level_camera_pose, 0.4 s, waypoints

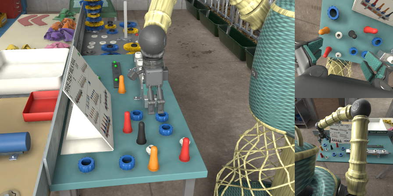R 28 517 866, 3 100 4, -14 -4 99, 112. Base. Camera 717, 1 50 87, 100 -2 0
R507629466503600504486496599112 B500500500

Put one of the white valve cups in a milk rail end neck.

R507634460500600500486500599112
